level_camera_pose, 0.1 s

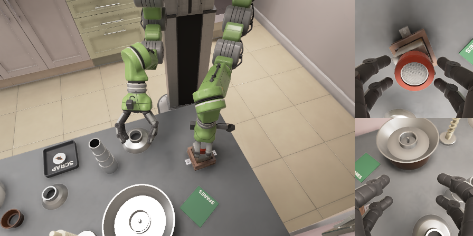R -141 627 358, -4 73 -68, -100 0 6, 68, tips 18 -42 147, 18 42 147, -18 42 147, -18 -42 147. L 80 713 380, 1 100 1, -13 1 -99, 66, tips 18 41 147, 18 -41 147, -18 -40 146, -18 40 147. Base. Camera 828, -2 82 57, 100 2 0
R465657339496573432400500506068t500500500i500500500m500500500r500500500 L520678345501600501487501401066t500500500i500500500m500500500r500500500 B500500500

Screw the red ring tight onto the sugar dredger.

Rt500499500 L520674345501600501487501401065
